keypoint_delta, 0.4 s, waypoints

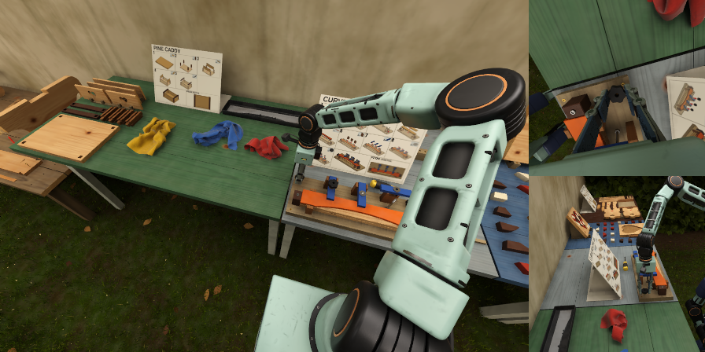R 143 662 506, 0 100 1, 29 -1 96, 34. Base. Camera 1529, 0 80 61, 100 0 0

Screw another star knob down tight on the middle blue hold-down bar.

R516428493508500507492501490 B500500500
